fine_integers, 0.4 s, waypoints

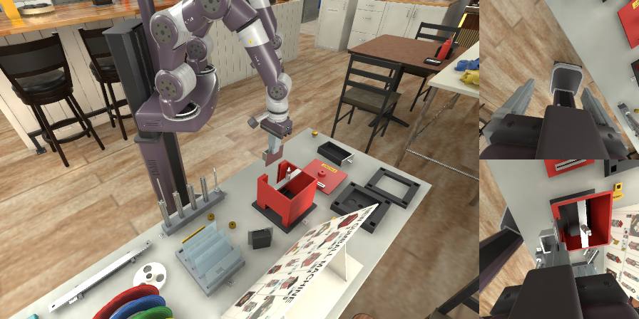R 386 -264 245, -1 0 -100, 70 -71 0, 3. L 385 151 259, 0 0 -100, 0 -100 0, 94. Base. Camera 337 -954 772, -8 76 -64, 100 8 -2
38572,-26414,24471,-29013,-11966,71,338,38529,15069,25943,-31413,4,14,9400,0,0,0

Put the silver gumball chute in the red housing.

38500,-26939,12826,-28828,-12497,-50,0,38536,15051,25872,-31412,4,2,9400,1,-1,-1
